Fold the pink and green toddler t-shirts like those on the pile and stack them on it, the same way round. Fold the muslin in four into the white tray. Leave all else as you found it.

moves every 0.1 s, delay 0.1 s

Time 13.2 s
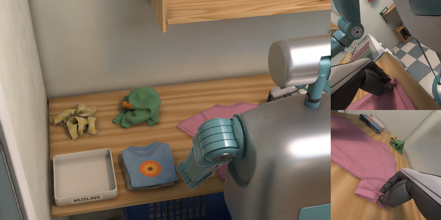C540 R613807615500600500401500514003t515535625i521553626m504553625e674765555 L609807545500600500402500480001t515464625i521448626m504448626e526783511

Rt500501499m500495499
Rt501511497i499492497m500497498
Rt503524491i498484494m500493496 Lt504465483
R501504500t504535484i497477489m501489494
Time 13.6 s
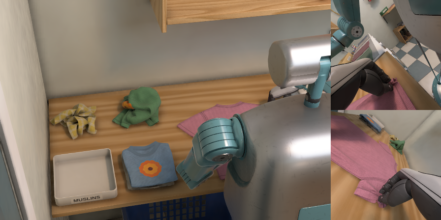C540 R613807615500600500401500514000t515535625i522551626m504550626e674765555 L609807545500600500402500480000t515463625i521448626m509449625e526783511

R500501500500499500500t505536483i499476488m501489494 L499502500500500499500
R500496500500498500500 L499500500500500498500
R498490499500497500500t505536482 L499498500500500497500
R496483499500496500500t505536482 L499495499501500496500
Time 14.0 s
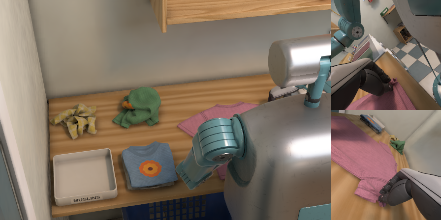C540 R613806615500600500401500512000t515536625i521550625m505549625e674764556 L609807545501600500402501480000t515463625i521448626m509449625e525783510

R495481499500495500500 L499494499501500496500
R494482499500495500500 L499493500501500496500
R493483499500495500500 L499493500501500495500
R492483498500495500500 L499493500500500495500
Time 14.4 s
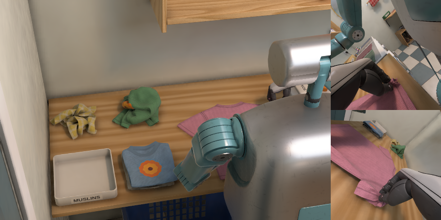C540 R611799615500600500400500506000t515537625i521550626m505549625e673762558 L609804545507600502402507480000t515463625i521448626m509449625e523784509

R491483498500495500500 L499494500500500495500
R491484498499496500500 L499493500501500495500
R491487498499497500500 L499494500501500496500
R493491498500497500500 L499496500501500497500
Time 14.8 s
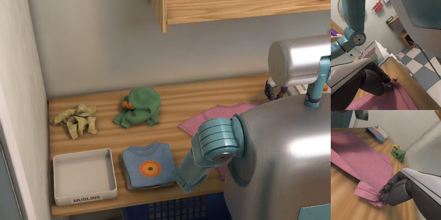C540 R608792614500600500400500499000t515537625i521550626m505549625e671759561 L609801545514599503403515480000t515463625i521448626m509449625e521784507

R496495499
R498498500
hold
L500500499
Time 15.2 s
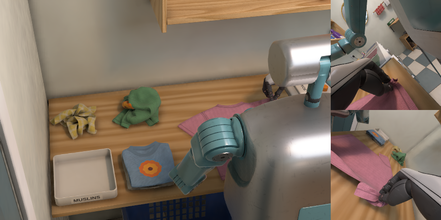C540 R605789614500600500400500496000t515537625i521550626m505549625e669758562 L608800545517598504404517480000t515463625i521448626m509449625e520784507

hold
hold
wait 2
R497498499500499499500 L499499500500500499500
R492496498500497497500 L497498500500500497500
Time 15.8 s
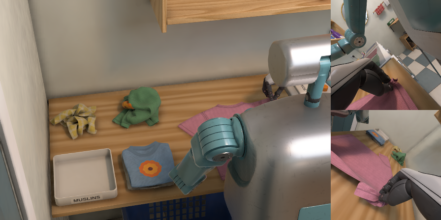C540 R605789614501600500400501496000t515537625i521550626m505549625e669758562 L608800545517598504404517480000t515463625i521448626m509449625e520784506

R485493497501495495500 L495497499501500494500
R480492496501493493500 L493496499502500492500
R478493496501492492500 L491496499502500491500
R477496496501492492500 L491498499502500490500
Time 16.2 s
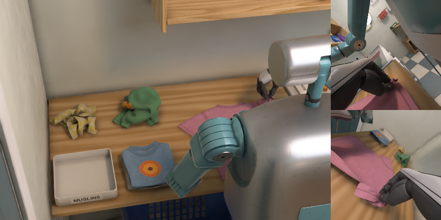C540 R599786612509600501401509488000t515537625i521550625m505549625e664755565 L606799544526596506406527481000t515463625i521448626m509449625e516784503

R476500495501492492500 L491499499502500490500
R476503495502493491500 L491500499502500490500
R477506495502493491500 L490501499502500490500
R478508495502493491500 L490502498502500490500
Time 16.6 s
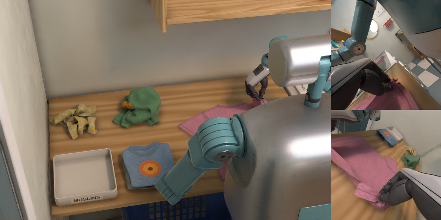C540 R589786610521598505405522478000t515537625i521550625m505549625e652750568 L603798544540591508411541481000t515463625i521448626m509449625e509784496

R478511495503493491500 L491503498502500490500
R478513496503493491500 L491503499502500490500
R479516496503493492500 L491505498502500490500
R480518496503494493500 L491506498502500490500e492498484
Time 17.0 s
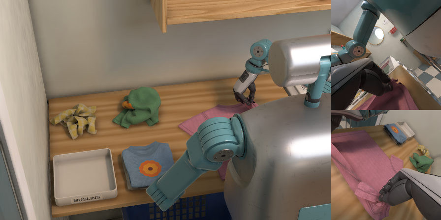C540 R581791609533594511412535469000t515537625i521550625m505549625e640746568 L600799543553584511418554483000t515463625i521448626m509449625e503783490

R481522495503494493500e473492495 L492508498501500491500
R483524495503494493500m500490494e473489495 L492510499501500492500
R487520497502496495500e478492495 L494510500502500493500
R492513499501498497500e484495495 L496507500
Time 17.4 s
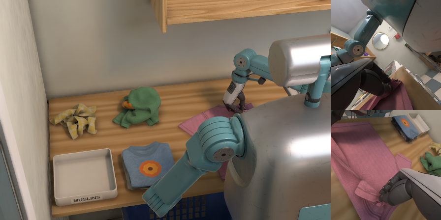C540 R573801607541589518419545463000t515537625i521550625m505549625e628742566 L596802543563576513425565484000t515463625i521448626m509449625e500783483

R497507499501499499500e492499498 L499503500501500498500
Re499499500
hold
R500500501500500500500
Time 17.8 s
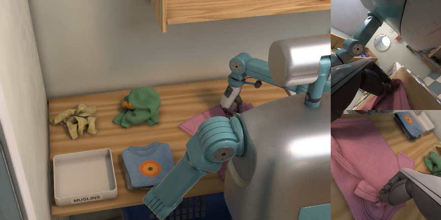C540 R572803606543588520420547463000t515537625i521550625m505549625e623741565 L596803543566574514427567485000t515463625i521448626m509449625e501783481

R500500501
hold
L500500499500500501500t504466483
R499500500498500503500t503525489i499486493m500497497 L499500499499500505500t503475489i498516492m496506496
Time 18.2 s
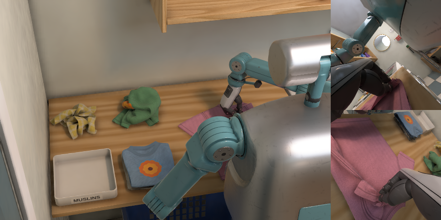C540 R572803607543588520420547463000t515537625i521550625m505549625e623741565 L596803543565574514427567485000t515463625i521448626m509449625e501783481

R498501500497500506500t501506497i500503499m499509500 L498500500498500510500t501495497i500497499m496493499
R498502500497500508500t501491499i502515500m499516500 L498500500497500512500t500509500i499491499m498487500
R497501499497500508500t502488500i503518501m500517501e510502504 L497500500497500512500t499512500i498484500m499485500
R495501498496500508500t501487501i502514500 L496501499497500512500t500513501i498485500
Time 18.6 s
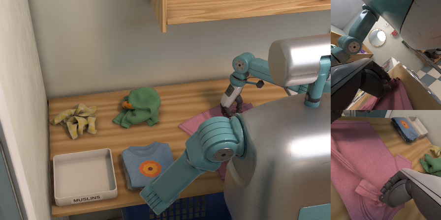C540 R571804606535592516416538461011t515534624i521559625m504561625e625742565 L595804542554583511419555483010t516466624i522443625m505439625e499781485

R494500499496500508500t500494501i500505500m500504501 L495501499497500513500t500506500i499492500m499495500
R493501498496500508500t500499500i500500499 L495501499498500513500t500501500i499499500m500499500
R492501497497500507500e503500502 L495500499498500512500i500501500
R490501495497500507500i500499500e503500502 L493501499497500512500m500501500
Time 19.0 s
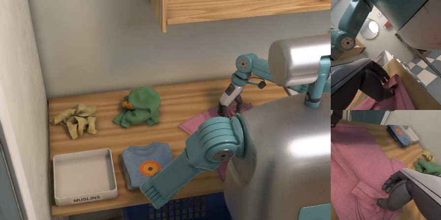C540 R568804605524597511413526459027t515526624i521568625m504568626e627743566 L592805542538592508410539481027t515474624i521432625m504432625e498780489

R488501495497500508500e501501500 L491501499497500512500
R483500492496502508500e499500499 L486500498498500512500
R479498488496504508500e500499500 L481498497498500510500
R485495488497505507500 L479497497498500509500
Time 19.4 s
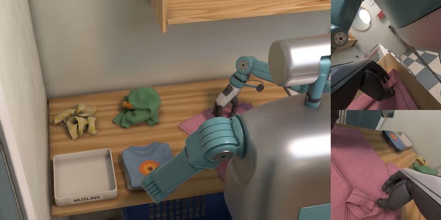C540 R561804602513599506410514460026t516526624i521567625m504568626e628743566 L586805541521598505405522480026t515474624i521432625m504433625e498780494

R495493489498505505500 L480496498498499508500
R502490489499505504500 L482493500498498507500
R504485489499505504500 L483489503498497506500
R506480488498505504500 L483484505499497506500
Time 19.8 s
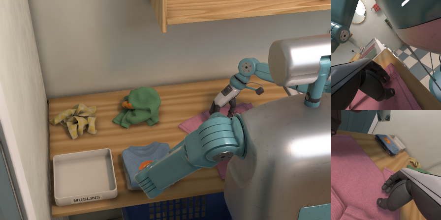C540 R559800597506600503406507466026t516526624i521567625m504568626e634745568 L578802541510599502403511477026t515474624i521432625m504433625e494776495

R509477488498505503500 L483482507499497506500
R513473488499505503500 L485478509499497506500
R514472488499505503500 L487477510498497505500
R510481492 L492484506499498503500
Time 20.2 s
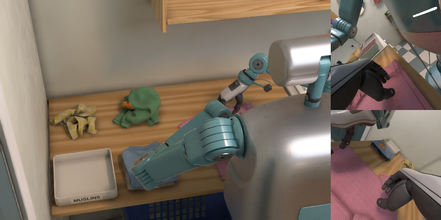C540 R563790592501600501404501474026t516526624i521567625m504568626e647745570 L570794544502600501404502473026t515474624i521432625m504433625e491772500

hold
hold
hold
R507501505500501500500 L497500501
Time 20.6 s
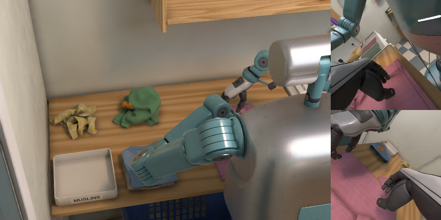C540 R564787590500600500403500475026t516526624i521567625m504568626e652744571 L569791545500600500404500471026t515474624i521432625m504433625e490770503

R514502510 L491499501500499500500
R522505515500501500500 L483498501500498500500
R526507517500502500500 L476497502500498500500
R528510518 L471497504500497500500
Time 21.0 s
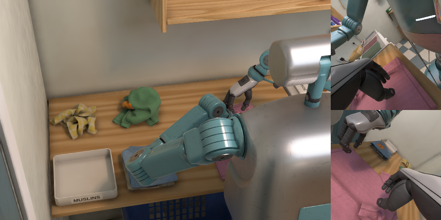C540 R571788595500600500403500477026t516526624i521567625m504568626e655745570 L564791545500600500405500470026t515474624i521432625m504433625e487768501

R528512518500502500500 L468497506500497500500
R528516518 L468498508500497500500
R527519517 L469498509500497500500
R521522514 L471498510500497500500
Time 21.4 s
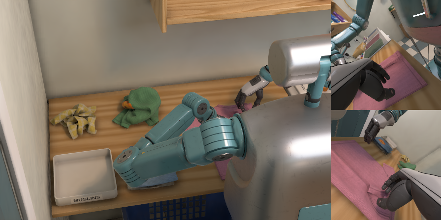C540 R583794603500600500402500479026t516526624i521567625m504568626e662747569 L550790548500600500406500466026t515474624i521432625m504433625e479762495

R513525509 L473499512500497500500
R502523504 L475499514500496500500
R493518499 L477499514500496501500
R484510496 L478499515500496501500
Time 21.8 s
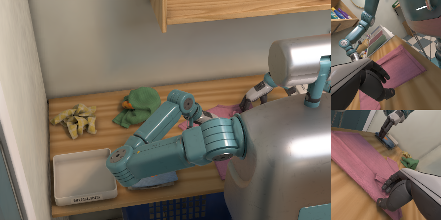C540 R587804606500600500402500479026t516526624i521567625m504568626e663750567 L539789553500600500408500461026t515474624i521432625m504433625e474757491

R478503495 L479500517500496500500
R475500494 L480501520500496500500
R474500494 L481502522500495500500
R475501494 L482502523500495500500
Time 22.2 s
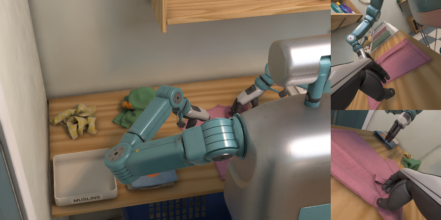C540 R578805604500600500402500479026t515526624i521567625m504567626e656751567 L530789561500600500410500455026t515474624i521432625m504433625e473755491

R475501494 L482502525500495500500
R475500493 L483502527500495501500
R475500492 L484503528500495501500
R476501491e482496500 L486504527500496500500
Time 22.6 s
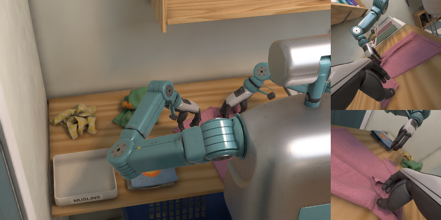C540 R567805601500600500402500479026t515526624i521567625m504567626e648751567 L522790571500600499414500449026t515474624i521432625m504433625e475756496

R477500491e483496500 L489503524501497500500
R484496493 L493502518501497500500
R490491493 L496502512
R492484488 L499501507
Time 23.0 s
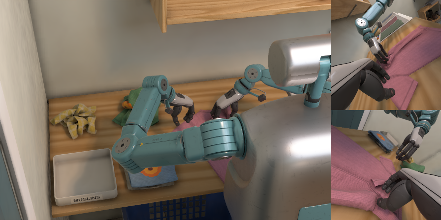C540 R559805598500600500402500479026t515526624i521567625m504567626e641750567 L518791581500600500417500445026t515474624i521432625m504433625e478756502

R491480482 L501502503500499501500
R493480475 L502504504
R497483469 L504505506500499500500
R500487464 L505505507
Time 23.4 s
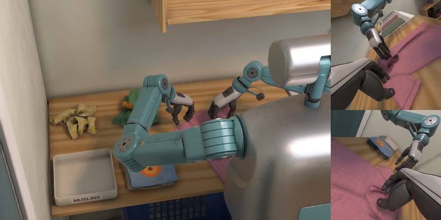C540 R556797589500600501402500479026t515526624i521567625m504567626e643749568 L518793583500600500417500444026t515474624i521432625m504433625e479757504

R502489460 L505505508500499500500
R502492458 L504505508
R502494458e510503499 L504506507500499500500
R501497459e506503499 L504506507
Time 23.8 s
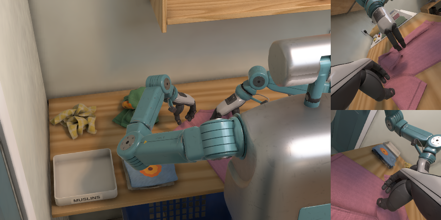C540 R557792572500600501402500479026t515526624i521567625m504567626e649751568 L520795586500600500418500443026t515474624i521432625m504433625e481758507

R500500461 L504506508501499500500
R500504462 L504505508501499500500
R499507462 L504505507500499500500
R499510462 L504505507500499500500
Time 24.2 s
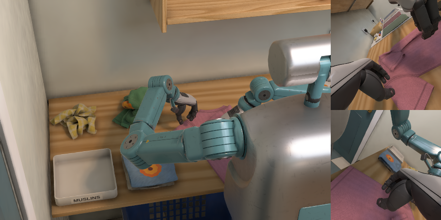C540 R557793555500600500402500479026t515526624i521567625m504567626e651753566 L522797589500600500419500442026t515474624i521432625m504433625e483759509

R499511462 L505506508500499500500
R499513463 L504506508
R499514467 L504505507500499500500
R500512475 L503504505
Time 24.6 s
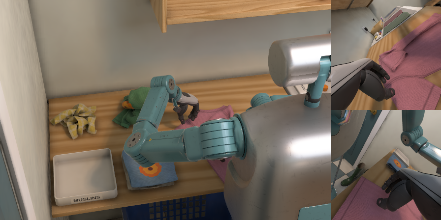C540 R557798539500600500402500479026t515526624i521567625m504567626e649759563 L524800593500600500419500441026t515474624i521432625m504433625e486760512

R500508484 L502503503
R500504493
hold
hold
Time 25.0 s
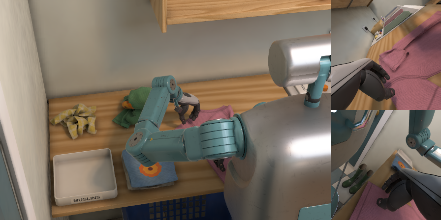C540 R557801533500600500402500479026t515526624i521567625m504567626e648763560 L525801594500600500420500440026t515474624i521432625m504433625e487760513

R500500499500498500500 L497500496500498500500
R499501497500497500500 L494500492500497500500
R499502494500496500500 L491501487500495500500
R499502493500495500500 L490501484500494500500
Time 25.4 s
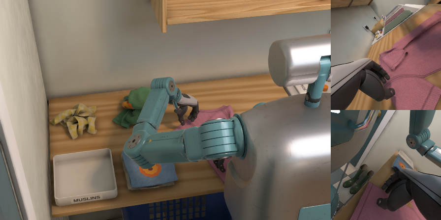C540 R557801532500600500403500476026t515526624i521567625m504567626e648763560 L523801591500600500421500438026t515474624i521432625m504433625e486761511

R499502493499494500500 L489502483500494500500
R499503494499493500500 L489503484500494500500
R500505495500494500500 L490504485500494500500
R500506495500494500500 L491505485500494500500
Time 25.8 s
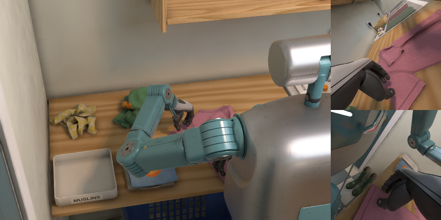C540 R556802529500600499405500468026t515526624i521567625m504567626e647762560 L519802584500600500428500431026t515474624i521432625m504433625e481761503

R500507494500494500500 L492507485500494500500
R499509495500494500500 L492510486500494500500
R500510498 L495512492500496500500
R500509499 L498510498
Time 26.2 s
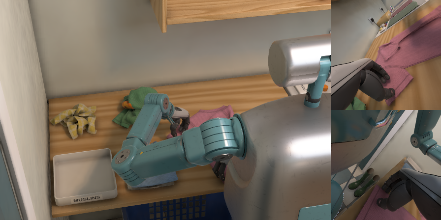C540 R556806527500600500409500460026t515526624i521567625m504567626e646763560 L515805578500600500434500425026t515474624i521432625m504433625e478761494

L500506500
L501502500
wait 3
R502503501t500502500i500497500m500497500 L501502501500500500500t500498500i500502500m500502500
Rt500504500i500495500m500495500 L502503502t500496500i500505500m500504500
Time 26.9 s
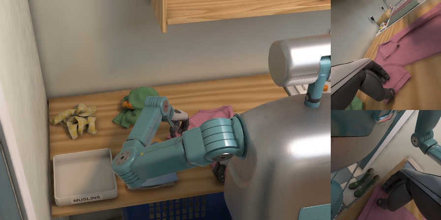C540 R556807527500600500409500460026t515526624i521567625m504567625e646763559 L515807578500600500434500425026t515474624i521433625m504433625e478761493

R503503501i500495500m500495500 L502503502m500504500
R503503502t500504500i500495500m500495500 L502503502t500495500i500505500m500504500
R503503502t500504500i500495500m500495500 Lt500496500i500505500m500504500
R503503502t500504500i500494500m500495500 L502503501t500496500i500505500m500504500
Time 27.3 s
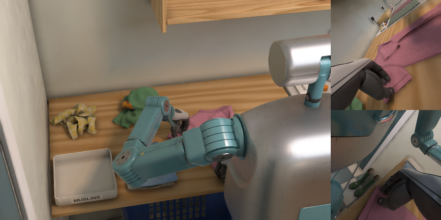C540 R557807527500600500409500460017t515530624i521562626m504561625e647763559 L516807579500600501435500424018t515471624i521438625m504438625e478762494

R503503502t500504500i500494500m500495500 L502503502t500495500i500505500m500504500
R503503501t500504500i500494500m500495500 L502503502t501495500i500505500m500504500
R503503501t500504500i500494500m500495500 L501503502t501495500i500505500m500504500
R503503501t500504500i500494499m500495500 L501503502t500495500i500506500m500504500
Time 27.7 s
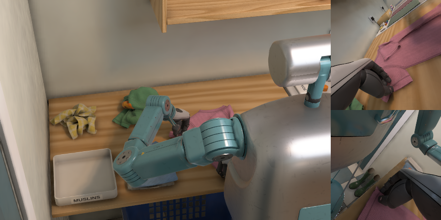C540 R558807528500600500409500460006t515534624i521555626m504555626e648763559 L517807580500600501435500424008t515466625i521444626m504443625e479762495

Rt500504500i500493498m500494500 L501503501t500495500i500506499m500504500
R502504501t500505500m500494499 Lt500494499i500506498m500505500
Rt500502499i500498499m500498499 Lt500498499m500505500
Rt501515495i498489496m501494497 Li500502499m500505500
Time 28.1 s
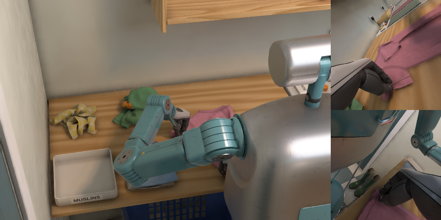C540 R558807528500600500409500459000t515536625i522551626m504550626e648763560 L517807580500600501435500424000t515463625i521448626m504448625e479762495

Rt503527489i497481492m501490495 Lt500492498i499504499m500501499
Rt504535483i497475488m501487493 Lt502479493i499512495m500504497
Lt504468486i498520491m501508495
Lt504465482i497523488m501510494
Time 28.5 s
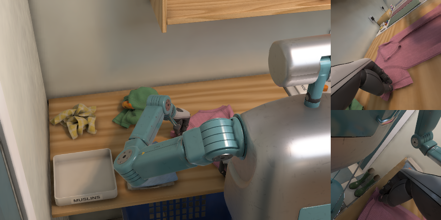C540 R558807528500600500409500459000t515536625i521549625m504550626e648763560 L517807580500600501435500424000t515462625i521448626m504450625e479762495

Lt504466483
R502502501500500500500 L501501500
R502500501499500501500 L501497500499501500500
R502495502498500503500t504536483 L503490501500503500500
R502489501498500505500 L506481503500505500500
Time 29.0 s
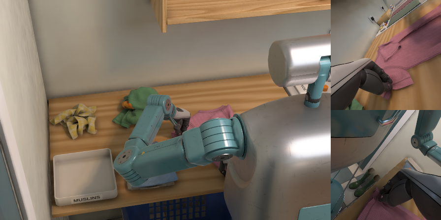C540 R559807528499600499409499459000t515536625i521549625m504550626e649763560 L517806580500600500434500425000t515459624i522448626m504451624e479762496

R503487501497500507500 L510476505499507501500
R504489502496500508500 L513476506499509502500
R505492502496500509500 L516479508498510503500
R505494502496500509500 L520482509497511504500
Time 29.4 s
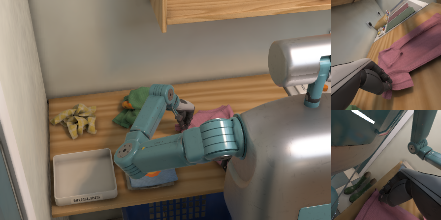C540 R560802529490599495409489460000t515536625i521550625m504550626e655763560 L521798582498600500427499432000t515459624i522448626m504451624e479760501

R506496503496500509500 L522486509496511504500
R506498503496500509500 L521489509496511505500
R506498503496500509500 L521491509496511506500
R506498503496500509500 L521493510497511506500
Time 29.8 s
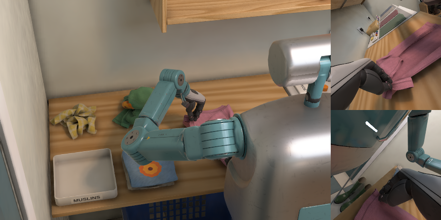C540 R561800529477597489412474461000t515536625i521550625m504549626e663765558 L529791586492600495417490445000t515459624i522448626m504450625e485757514

R507498503496500509500m501488493e519499496 L521495510497510506500
R507499503496500509500e519498496 L521498509496510507500
R508500503496500509500 L521501509497510507500
R508502503496500509500i497476487 L522504509497509508500
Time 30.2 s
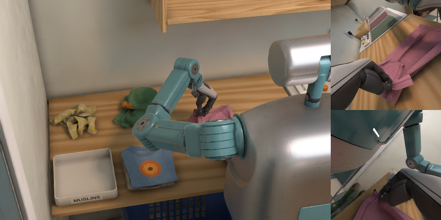C540 R564799531464592484416461463000t515537625i521550626m504547625e671765556 L538789590481598492411480459000t515459624i522448626m504450625e493754526

R508503503496500509500 L522507510497508509500
R507503504496500509500 L522509510497509509500
R508504504496500509500 L521512509498509508500
R508505504496500509500 L521514509498509508500
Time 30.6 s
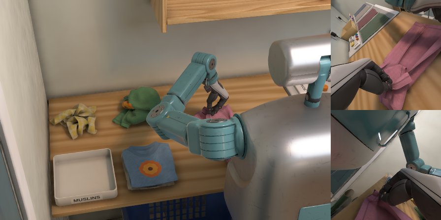C540 R567800532452585478422447465000t516538624i522551626m504546624e678766552 L547791594468594490410467472000t515459624i522448626m504450625e504751535

R508506503496500509500 L520517508499509508500
R507508503497500508500 L518519507499508507500
R506507502498500506500 L514517505499506505500
R503505501499500504500 L509512504500504503500
